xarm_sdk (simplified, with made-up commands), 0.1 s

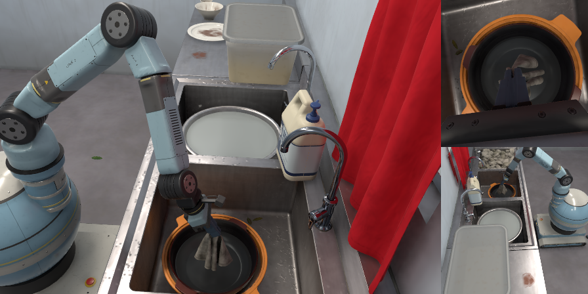R 808 -224 207, 48 1 -88, 2 -100 0, 3. Camera 836 -933 1107, -2 78 -62, 100 5 3
arm.set_servo_cartesian([807.8, -223.8, 206.5, -179.9, -28.4, 0.9])
arm.set_gripper_position(25)

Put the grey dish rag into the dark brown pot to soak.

arm.set_servo_cartesian([807.4, -223.7, 158.0, -179.8, -27.9, 0.9])
arm.set_gripper_position(49)
